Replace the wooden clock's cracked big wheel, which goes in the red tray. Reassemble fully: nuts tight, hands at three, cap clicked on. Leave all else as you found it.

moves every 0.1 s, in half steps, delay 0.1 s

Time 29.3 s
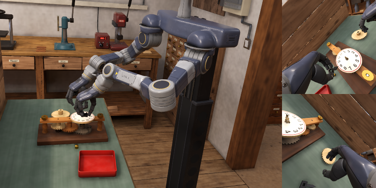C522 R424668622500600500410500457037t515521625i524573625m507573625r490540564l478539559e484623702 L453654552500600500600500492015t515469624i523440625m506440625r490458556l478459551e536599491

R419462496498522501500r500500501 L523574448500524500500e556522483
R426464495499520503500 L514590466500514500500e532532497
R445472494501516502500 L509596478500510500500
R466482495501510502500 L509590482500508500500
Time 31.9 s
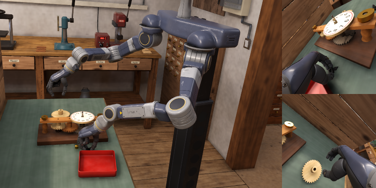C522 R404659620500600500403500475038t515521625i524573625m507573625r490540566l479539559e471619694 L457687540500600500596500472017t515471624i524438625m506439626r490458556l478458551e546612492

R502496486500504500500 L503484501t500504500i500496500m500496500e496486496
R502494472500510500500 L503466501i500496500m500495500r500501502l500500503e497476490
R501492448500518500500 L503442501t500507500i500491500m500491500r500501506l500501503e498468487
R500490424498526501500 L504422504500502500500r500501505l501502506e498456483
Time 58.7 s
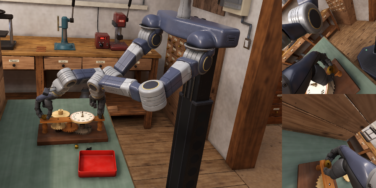C522 R403664564500600500410500544023t515528625i524564626m506567626r490540566l478539560e474627615 L465664580500600500505500400025t515472624i524433626m506432626r490460566l479461560e520602503

R504498503500496500500t501505498i499495498m500495498r500500499l500500499 L504500503498496501500t501492498i499507499m500507498r500500498l500500497
R504500503500466500500t501510497i499492498m500492497r500500497l501500497 L502500504500466500500t501487496i499509498m500509497r500500497l501500497
R504498503500438500500t501513496i499491497m500491497 L503498501500438500500i499506499m499507498r500500497e527484473
R504498503500430500500r500500497l501501497 L502498499500430500500t501488497r500500497l501499497
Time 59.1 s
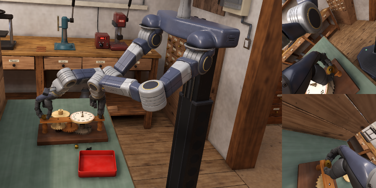C522 R403664564500600500404500529020t516529624i524563625m506566625r490540564l479539558e475632620 L465664580500600500520500402021t515471624i524436625m507435625r490460564l479461557e523601500

R504498503500430500500i498492498r500500497l501500498 L502498499498434501500t501492498i499504499m500505499r500500497
R504498503500432500500l500500498 L502500499498434501500r500500497l500500498e510486488
R501498502500432500500t499512497r500500497l500500498 L503500501500434500500t501492498m500506498r500500497l500500498
R501498502500430500500 L503500501500432500500t501490497i499506498m499507497l500500498
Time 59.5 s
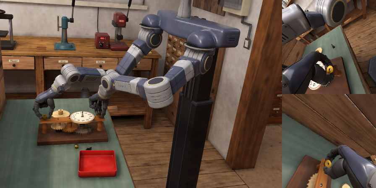C522 R403664564500600500402500478020t517530624i524564626m506566625r491540561l479540555e476637629 L465664580500600500565500424021t515471624i524435625m507434626r490460560l479460554e525598497

R502498504499430498500r500500497l500501498 L503500501500432500500t500492498i500505499m499506498r500499497l500499498
R502498504499426498500 L500498500500426500500t501490498m500507498l500499498
R502498504500412500500 L500498500500412500500t501489497i499506498
R502500504500400500500t498513496m500494498r499501499l500501498 L500500500498402501500t501490497r499499499l500499499e468566561
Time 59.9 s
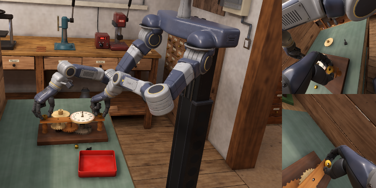C522 R403664564500600501428501431020t516529624i524563626m506565625r491540558l479541553e473637635 L465664580501600500595500468021t515470624i524435625m506434626r490459557l479459552e525610502

R499500503499394498500 L500498500498396501500t500492498i499505499m500506498
R499498503499394498500 L500498500498396501500i499504499r500499499e448546589
R499498503497404499500i499493498r500501499 L502500499498406501500t500491498r500498499
R500498500497420499500 L502498499498422501500t501489497i499504499e465522573
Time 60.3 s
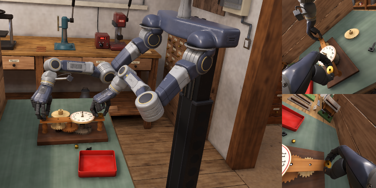C522 R403664564500600501497501400020t516529624i524563626m506565625r490541557l478541551e461623632 L465664580500600500591500542021t515471624i524436625m507434626r490458556l478458551e515621520

R500498500498450501500 L504498498500452500500t501491498i499503499
Rr500502499 L504500498500482500500
R502498499
R502498499500500500500 Li499504499
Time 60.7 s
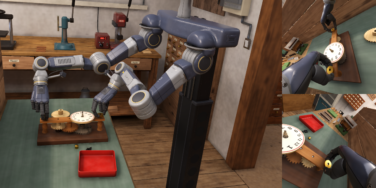C522 R403664564500600500527500404020t516529624i524563626m507565625r490543556l478541551e457615629 L465664580499600500575500566021t515471624i524435625m507434626r490457556l478458551e513623526

Lt501489497i499505499m499507497
Lt502488497i499506499
Rt498511497i499494498m500495498 Lt501489497i499505499
R501498502500498500500t499505499i500497499m500498499 L504498498500498500500t500495499i500502499m500502499
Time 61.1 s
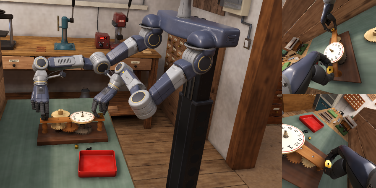C522 R403664564500600500527500404020t516529624i524563626m507565625r490543556l478541551e457615629 L465664580499600500575500566021t515471624i524436625m506435625r490457556l478458551e513623526

R499498503t500499500i500501500m500501500 L503498501500496500500t500501500i500499500m501499500
R499498503501518502500t500498500i500502500m500502500 L503498501500516500500t500502500i500498500m501498500
R501498502501546502500t500497500i499503500m500503500 L502498499500546500500t500503500i500497500m500497500
R504498503500568500500t500496500i499503500m500504500 L502498499500570500500t500504500i500496500m500496500e527474433
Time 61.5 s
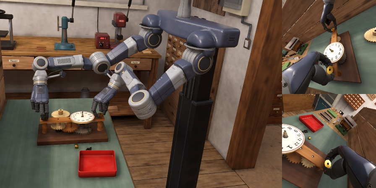C522 R402664565500600500518500402024t516527624i525566626m507568625r490543556l478541551e460621632 L465664580500600500580500559025t515473624i524434625m507433625r490457556l478458551e515622522

R504498500500588500500t499496500i499505500m500504500r500498504l500500502e552578523 L504498500500588500500
R504498500500602500500i500504499m500501500r500499503l500499503 L504498500500600500500r500501501l500500501
R504496498500606500500r500498507l501498506 L504498498500606500500i500499500r500502504l500502504e549442415
R503496496498604501500i500500499r500500504l500499503 L504498498502606499500t500501500r500501503l500501503
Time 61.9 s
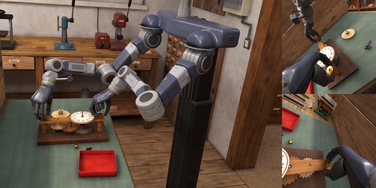C522 R403664565500600500452501412033t516524624i524571625m507571625r490542559l478541553e471636635 L465664580500600499600500496032t515476624i524430625m507429626r490457556l478458551e523612504

R503496496499590503500i500499500r500500504 L502498499502590499500r500502506l501502505e520428450
R502498499501576502500r500500502l500500502 L500498500503574501500r500500504l500500503
R501498502500568500500r500500502 L499498503503568501500r500500504l500500503
R503498501500566500500 L498498501503566501500r500500502l500500502
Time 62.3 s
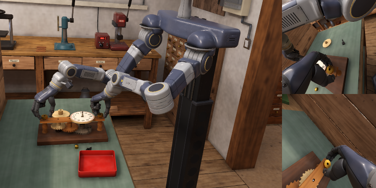C522 R403664564500600500409500458032t516523624i524571625m507570625r490541564l478540557e476638631 L466664580500600499577499437033t515477624i524430625m507429626r490459563l478460557e525598497

R502498499500566500500r500499501l500500502 L498498501500566500500r500500502
R502498499500566500500r500499501 L498498501500566500500l501500501
R503498501500564500500t499503500i500498500m500497500r500499501 L501496502501566502500t500497500i500504500m500504500r500501502l501501501
R503498501500566500500t499504500i500496500m500495500l501499501 L504498503503568501500t500496500i500505500m500506500
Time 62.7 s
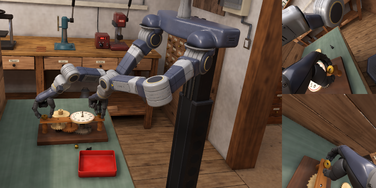C522 R403664564500600500400500506032t516523624i524571625m507570625r490540565l478540559e476634622 L465664580500600499539499408032t515477624i524430625m507429626r490459565l478460559e523598499

R503500501500566500500t500504500i500496500 L504500503500566500500t500496500i500505500
R503500501500544500500t500504500i500496500m500495500 L502500504500546500500t500496500i499500500m500501500
R501498502500520500500t500499500i500496500m500495500 L501500502500520500500t500496500i500499500
Ri500496500m499500500 L503500501500506500500t500499500i500502500m499503499
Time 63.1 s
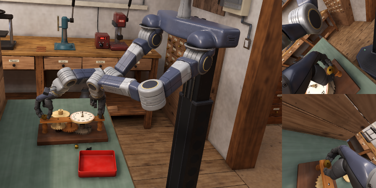C522 R403664564500600500410500544024t515527624i524566625m507565626r490540566l479539560e475628614 L465664580500600500500500400024t515473624i524434626m507433626r490460566l479461559e519602503

Ri500496500 L503500501498500501500t500494498i500506499m499505498r500500498l500499499
R503500501500472500500t501504500i500499500m500497499 L503500501498474501500r500500497l501500497
R503500501500440500500t501509498i499497499m500494498r500500498l500501498 L503500501500442500500t500493498i499504499r500500497l501500497
R504498503500430500500t501512497i499496498m500493498r500500497l501500497 L503498501500430500500t501492498i499504499m500505499r500500497l501500497e526476471
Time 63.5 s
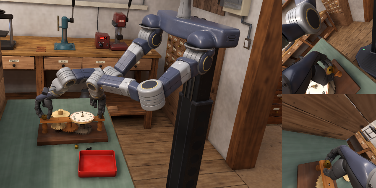C522 R403664564500600500405500532023t515526624i524564626m506564625r490540566l479539560e476632619 L465664580500600500513500401022t515472624i524436625m506434625r490460564l479461557e522602501

R504498503500432500500t500510497m500495498l501500497 L503498501500432500500t501490498r500500497l501500497
R501498502500434500500t499510497i499494498m500494498r500500497l501500497 L503500501500434500500t501492498m500506498r500500497e512480485
R501498502500436500500t499512497i499493498m500493497r500500497 L503500501500434500500r500500497l500500498
R501498502500434500500t499513497i499492498r500500497l500500498 L503500501500434500500r500499497l500499498e506514499
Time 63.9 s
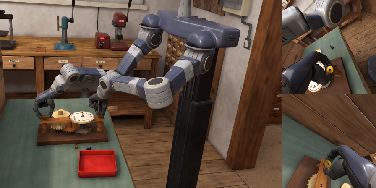C522 R403664564500600500402500481021t516528624i524564625m506564625r490540562l480539556e477637628 L465664580500600500559500420021t515471624i524436625m506434625r490460560l480461554e525597497

R502498504500434500500i499493498r500500497l500500498 L503500501500432500500t502491498i499505499
R502498504500432500500t498511497i499494498m500494498l500500498 L503498501500430500500t502490497i499506498m500507497l500499499
R504498503500420500500t498512497r500501497l500501498 L503500501500418500500t502489497m500508497r499499498l500499499
R502498504500404500500t498513497i499493498m500493498l500501498 L501500502498404501500e474570556
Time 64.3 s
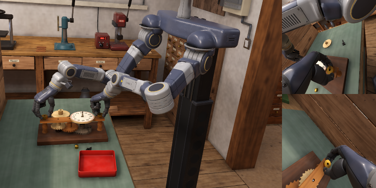C522 R403664564500600501424500435021t516528624i524564625m506564625r491540559l479539553e474638634 L465664580500600500591500459021t515471624i524436625m506434625r490459558l479460552e525608500

R502500504499394498500 L501498502498394501500t501489497r500499499l500499499
R502500504499390498500r499501499l500501499 L501498502500388500500r500498499e447554591
R502498504499398498500 L503498501500396500500
R502498504500414500500 L503498501497412499500
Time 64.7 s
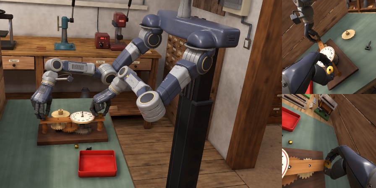C522 R402664564500600500491500400021t515528624i524565625m507564625r490541557l479541552e462625632 L465664580499600501593500536021t515471624i524436625m507435625r490458556l478459551e516620518

R505498502500438500500t501505499i499496499m500497499 L503498501497438499500t501494499i499503499m500504499e471516562
R506498504500468500500t501499500i500499500m500501500r501500500 L504498500499468498500t500499500i500499500m500499500r500501500
R506498504502502499500t501497500i500501500m500502500 L504498500499504498500t500501500i500498500m500498500
R506498504502536499500t500496500i500502500m500504500 L504498500500538500500t500502500i500497500m500497500
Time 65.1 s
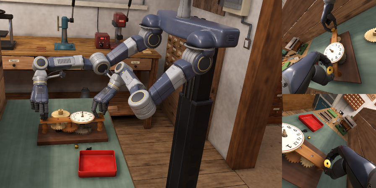C522 R402664564499600499527500404022t515528624i524566626m507564625r490541557l478541551e458616629 L465664580500600500574500567023t515472624i524435625m507433626r490458556l478459551e513623525

R506498504502562499500t500496500i500503500m500504500 L504498500500562500500t500504500i500496500m500496500e524478441
R505500502500584500500t500496500i500503500m500504500 L504500498500582500500i500497500m500497500
R504500500500598500500 L502500499500598500500t500502500i500497500r500501502l500501501e546456410
R504498498500604500500 L502500499500606500500t500501500r500501504l500501503
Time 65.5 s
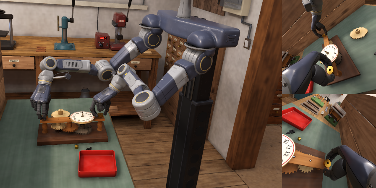C522 R402664565500600501476500403031t515523624i524570626m507570626r491541557l479541551e468632635 L465664580500600500598500522030t515476624i524431625m507430625r490458556l478459551e520616510

R503496496498606501500i500499499 L504498498500608500500t500501500l500501503e542432423
R503498496498596501500m500501500r499499504l500498502 L504498500502596499500r500501506l501501506
R504498498500580500500i499500500l500498505 L502498499503578501500
R503498501500570500500 L498498501503568501500t500501500r500500504
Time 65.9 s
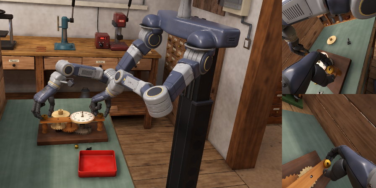C522 R403664564500600500417500444032t515523624i524569625m507570626r490540559l478540553e475638633 L466664580500600499587499450032t515476624i524430625m507429625r490460562l479460556e526602498

R501498502500566500500i500501501r500500505 L498498501502566499500r500500502l500500502
R501498502500566500500l501500502 L499498503500566500500r500500502
R502496499501566502500r500500504 L498498501501566502500
R502498499501564502500i500498500m500498500l500500503 L501498502503566501500m500501500
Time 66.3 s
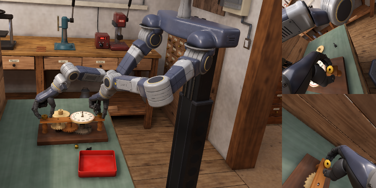C522 R403664565500600500400500491033t515523624i524571626m507571626r490540564l479539557e476636625 L465664580500600499553499415033t515477624i524430625m507429625r490460566l479461559e523596498

R502498499500566500500t500504501i500494500m500494500 L504498503502568499500t500496500i500504500m500505500
R503500501500568500500i500494500r500500501 L504498503500568500500
R503498501500552500500t500505500i500493500m500494500 L502500504500552500500t500496500i500504500m500505500
R503498501500526500500t500507499i500498499m500499499 L504500503500528500500t500497500i500502500m500500499
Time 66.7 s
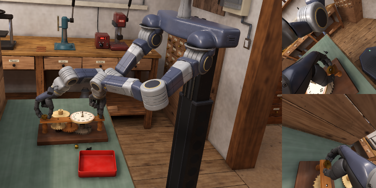C522 R403664564500600500408500538025t515526625i524566626m507566626r490540566l478539559e475629615 L465664580500600500507500400026t515474624i524433625m507433626r490460566l479461559e519602503

R504498503500508500500t500504499 Lt500497500i500499500
R504498503500502500500t501507499i499496499m499496499r500500499 L503500501498504501500t500499500i500501500m500503499
R504498503500482500500t501511497i498492498m499493498r500500497l501500497 L503500501498482501500t501493498i499504499m500506499r500499498l500500499
R501498502500450500500t501515496i498489498m499491498 L501498502500450500500t501488497i499506499m499508498r500500497l500500497
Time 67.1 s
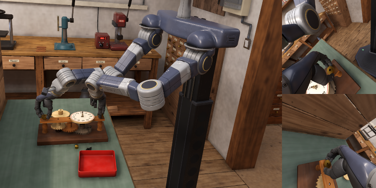C522 R403664564500600500410500544022t515528625i524565626m506565625r490540566l478539559e475629615 L465664580500600500500500400024t515473624i524434625m507434625r490460566l479461559e519602503

R502498504500432500500m500493497r500500497 L503498501500432500500t501487497i499506499l501500497e529482470
R504498503500432500500i499490497r500500497l501501497 L503498501500430500500m499508498r500500497
R504498503500434500500r500500497 L503500501500434500500i499506498m500509497r500500497l501499498
R503498501500434500500r500500497 L503500501500434500500r500500497l500500498e507488492
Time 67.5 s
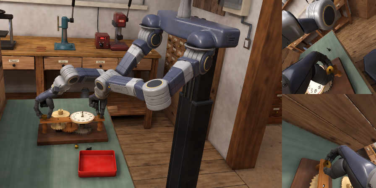C522 R403664564500600500400500498020t516529625i524564626m506563625r490540561l479540555e477636625 L465664580500600500546500411021t515471624i524435625m506434625r490460562l479461556e524597497

R503498501500434500500m500494498r500500497l500500498 L503500501500434500500r500500497l500500498
R504498503499434498500 L504500500500432500500r500500497l500500498
R502498504499432498500t500514496r500501498l500500498e482498531 L503500501500432500500
R502500504500424500500 L503500501500424500500r500499498l500499498
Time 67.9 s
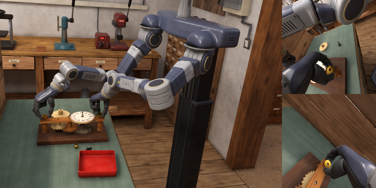C522 R403664564500600500413500450020t516529624i525564626m506563625r491540558l479540553e475638632 L465664580500600500583500444021t515471624i524435625m506435625r491460559l479460553e525602498

R502500504500408500500 L503498501498408501500
R502500504499398498500r499501499l500501499 L503498501498396501500e463570570
R502500504499394498500 L501500502500392500500r499499499l500499499
R502500504499396498500 L501500502500396500500e448546593
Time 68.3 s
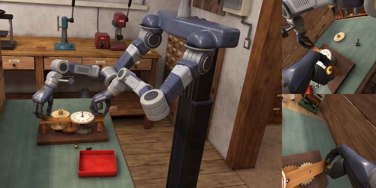C522 R403664564499600500465500406020t515529624i525564626m506563625r490541557l479541552e466631635 L465663580500600501600500509021t516471624i523435625m506435625r491459557l479459552e519617511

R502500504499410498500r500501499l500501499 L504500503499408498500
R502498504499430498500 L504498503497428499500t500488496r500498499
R504492503500460500500 L503496501497460499500
R504490503 L503492501
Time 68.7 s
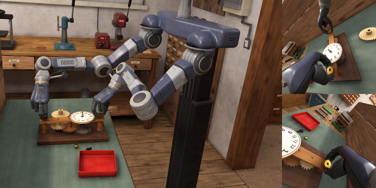C522 R402664564500600499524500403020t515529624i525564626m506563625r490542556l478542551e458616629 L465663580499600500576500565021t516471624i523436625m506435625r490457556l478458551e513623526

R504490503502498499500
R504494503 L504496503
hold
hold
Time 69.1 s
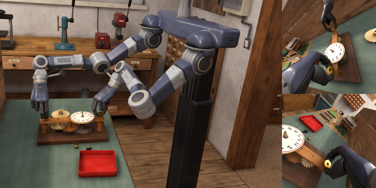C522 R402663564500600500527500404020t514529624i525564626m506564625r490542556l478542551e457615628 L465662580500600500575500566021t516471624i523436625m506435625r490457556l478458551e512623526

R504484503 L503482501e494486496
R508470507500502500500 L503468496500502500500
R522470521500510500500 L507470483500516500500
R538482535500518500500 L512484465500532500500t499487497i500505499
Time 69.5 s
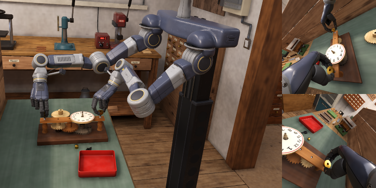C522 R403659565500600500525500403020t514529624i525564626m506564625r490542556l478542551e458618631 L465658580500600500576500564021t516471624i523436625m506435625r490457556l478458551e512620523

R549488545500522500500 L516490452500544500500
R561492554500528500500 L518494442500552500500e571478401
R570496563500532500500 L520498434500558500500e590468394
R574498568500534500500 L522500433500562500500e608464399
